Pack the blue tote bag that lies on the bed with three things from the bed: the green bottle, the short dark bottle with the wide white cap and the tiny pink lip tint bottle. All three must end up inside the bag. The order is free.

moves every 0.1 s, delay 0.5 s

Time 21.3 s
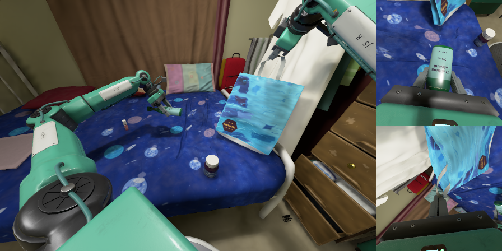C536 R580515383509567573448566446002e606531273 L475587402561579489482500402053e382563339

R505499511500471467500e495501504
R505499510499471467500
R506500511499472467500
R505498511500474468500
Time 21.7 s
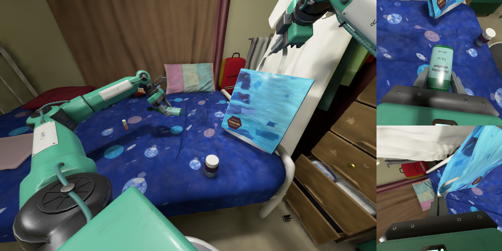C536 R580512385507565575510575434002e605526271 L475587402561579489482500402053e383563339

R505499510500475470500
R505499510501476471500
R506500511501479474500
R505500511501482477500
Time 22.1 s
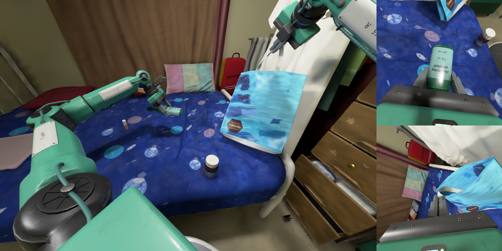C536 R582512389506563577562558447002e604526272 L475587402561579489482500402053e382563339

R504499508501487483500
R502498503501493491500
hold
R500498498500500500500
